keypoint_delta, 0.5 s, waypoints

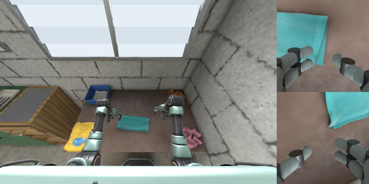R 161 664 328, -21 97 14, -91 -24 32, 36, tips 0 -27 145, 12 26 147, -12 26 146. L -187 744 331, 18 98 0, -98 18 9, 31, tips 0 24 145, 12 -23 146, -12 -24 147. Base. Head 0 50. Camera 826, 0 77 64, 100 0 0

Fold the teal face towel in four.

R501500500503501499495499501t500500500i500500500m500500500 L526548497486501498495504496t500503500i500498500m500498500 B500500500 E500500
